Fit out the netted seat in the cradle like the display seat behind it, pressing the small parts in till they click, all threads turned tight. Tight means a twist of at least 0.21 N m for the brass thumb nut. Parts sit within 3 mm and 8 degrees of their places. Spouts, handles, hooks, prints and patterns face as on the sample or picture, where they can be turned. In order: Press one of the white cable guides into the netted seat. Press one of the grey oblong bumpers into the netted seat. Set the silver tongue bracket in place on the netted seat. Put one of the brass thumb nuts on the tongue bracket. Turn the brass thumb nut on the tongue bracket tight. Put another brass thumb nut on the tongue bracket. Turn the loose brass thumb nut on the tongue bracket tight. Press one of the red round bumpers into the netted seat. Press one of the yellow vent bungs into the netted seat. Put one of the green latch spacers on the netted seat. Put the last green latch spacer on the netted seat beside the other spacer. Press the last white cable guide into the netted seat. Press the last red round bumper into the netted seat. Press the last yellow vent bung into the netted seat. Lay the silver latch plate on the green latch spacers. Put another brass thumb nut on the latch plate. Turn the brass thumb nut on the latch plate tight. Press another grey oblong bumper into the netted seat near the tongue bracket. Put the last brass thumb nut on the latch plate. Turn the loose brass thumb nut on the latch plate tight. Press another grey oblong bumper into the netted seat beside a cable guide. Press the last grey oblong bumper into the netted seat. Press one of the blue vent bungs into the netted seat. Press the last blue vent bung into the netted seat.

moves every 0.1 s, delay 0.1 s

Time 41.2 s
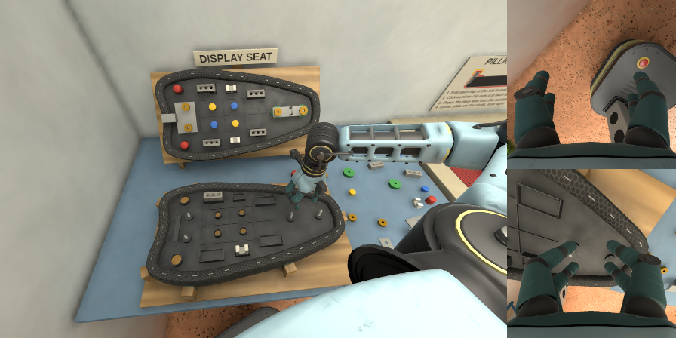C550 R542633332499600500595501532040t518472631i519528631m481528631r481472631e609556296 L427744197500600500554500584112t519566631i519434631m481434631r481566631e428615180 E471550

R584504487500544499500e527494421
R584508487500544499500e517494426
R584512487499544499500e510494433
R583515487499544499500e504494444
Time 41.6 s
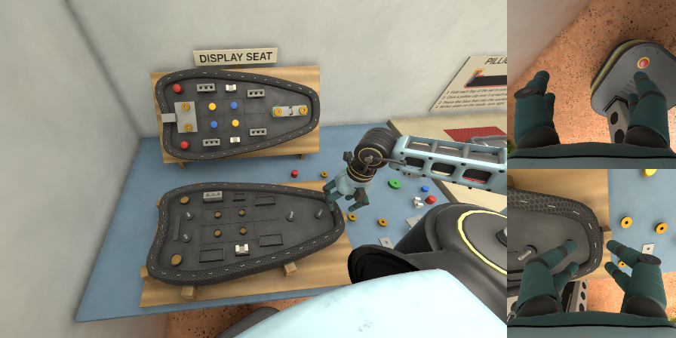C550 R569634329499600501599501484040t518472631i519528631m481528631r481472631e616554271 L427744197500600500554500584112t519566631i519434631m481434631r481566631e428615180 E471550

R583517487499544499500e501497451
R584517487500544499500e498499460
R584517487500544499500e498503468
R584517487500544499500e497504477
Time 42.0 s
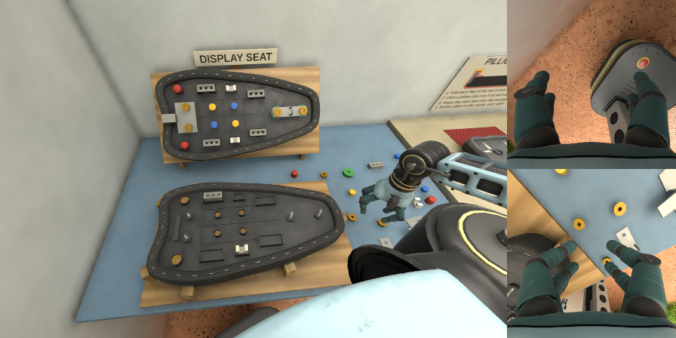C550 R595640325499600500579501439040t518472631i519528631m481528631r481472631e616554257 L427744197500600500554500584112t519566631i519434631m481434631r481566631e428615180 E471550

R582517487500543499500e498506485
R576517488500540499500e498508491
R567517489500535498500e500509499
R549521492500525498500e500510504
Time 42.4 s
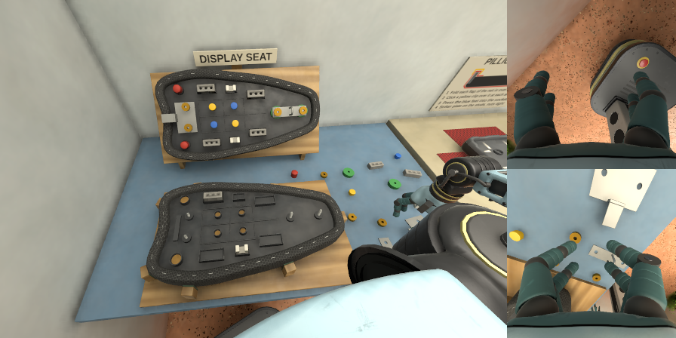C550 R618645322498600500548501412040t518472631i519528631m481528631r481472631e615555253 L427744198500600500554500584112t519566631i519434631m481434631r481566631e428615180 E471550

R530525495500515498500e501511509
R515524498e501510510
R506519500
R502511500
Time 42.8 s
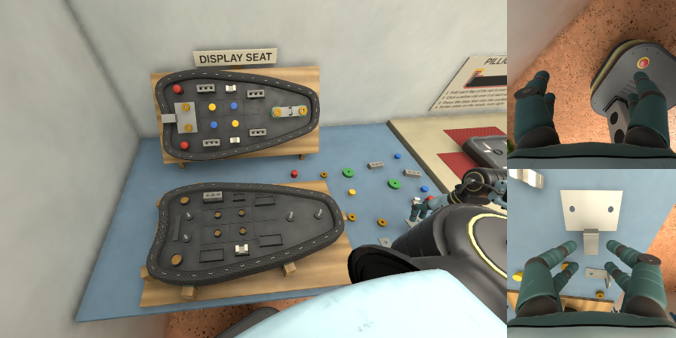C550 R631653320499600500526500404040t518472631i519528631m481528631r481472631e615559256 L426744197500600500554500584112t519566631i519434631m481434631r481566631e427615180 E471550

hold
hold
hold
hold
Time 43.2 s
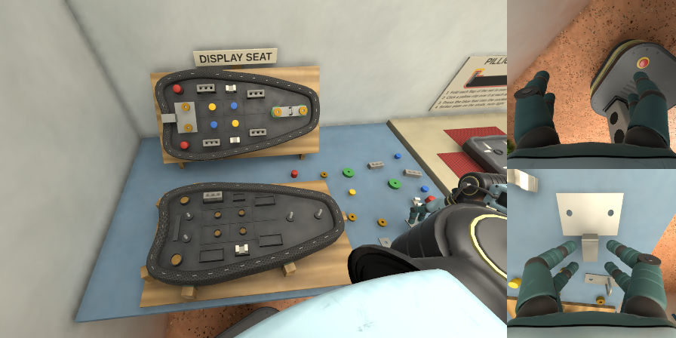C550 R632655320500600500526500404040t518472631i519528631m481528631r481472631e615560257 L427744197500600500554500584112t519566631i519434631m481434631r481566631e428615180 E471550

hold
hold
R497500500
hold
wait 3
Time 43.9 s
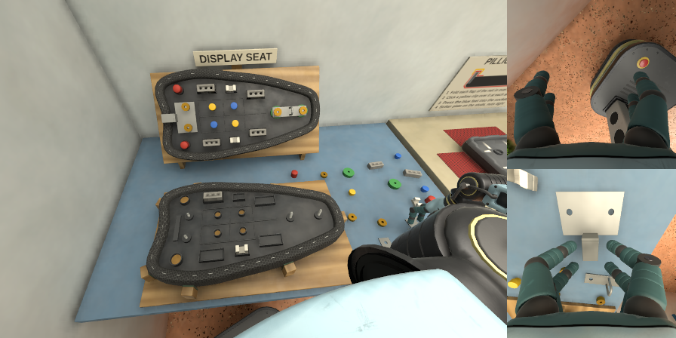C550 R631655320500600500526500404040t518472631i519528631m481528631r481472631e615560257 L427744197500600500554500584112t519566631i519434631m481434631r481566631e428615180 E471550

R498501501
R497504501
R497508502
R498511501
R499512501
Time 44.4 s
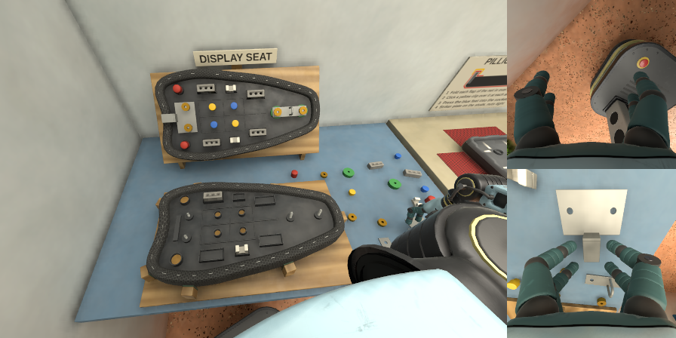C550 R631657320500600500526500404040t518472631i519528631m481528631r481472631e615560257 L427744197500600500554500584112t519566631i519434631m481434631r481566631e428615180 E471550

R499512500
R499510500
R499507500500501500500t501505500i500495500m500494500r500506500
R499504500t501504500m500494499r500506499
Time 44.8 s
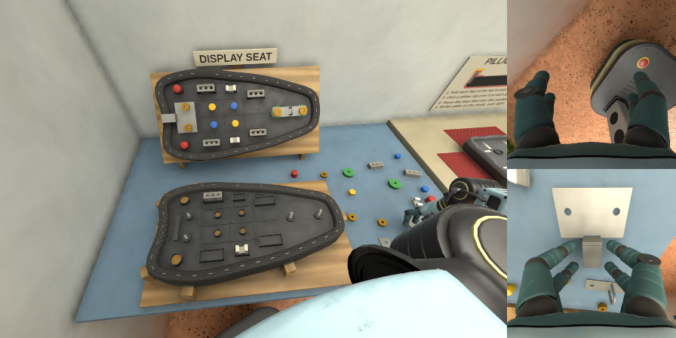C550 R630661320500600500526500403039t518473631i519528631m481527631r481473631e616562260 L427744197500600500554500584112t519566631i519434631m481434631r481566631e428615180 E471550

Rt500516495i500475492m500474491r500526491
Rt500504500i500496500m500496500r500505500
Rt500500501i500503501m500504501r500497501
Rt500513496i500480492m500479492r500522491
Rt500528486i500458474m500458474r500542473
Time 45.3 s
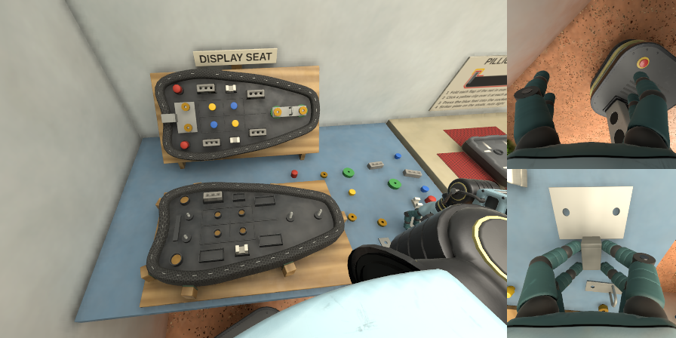C550 R630662320500600500525500403027t519479631i519522630m481522630r481479631e616562260 L427744197500600500554500584112t519566631i519434631m481434631r481566631e428615180 E471550

Rt500536477i500450458m500450458r500550458
Rt500534478i500451459m500451459r500549459
hold
Rt500533479
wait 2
R499492500
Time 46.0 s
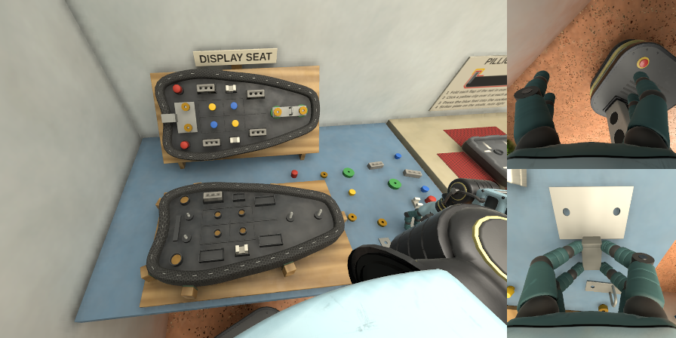C550 R630662320500600500526500403021t519482629i519519630m481519630r481482630e616562260 L426744197500600500554500584112t519566631i519434631m481434631r481566631e427615180 E471550

R498483500e500495492
R490471501e499491485
R479462502
R460462504
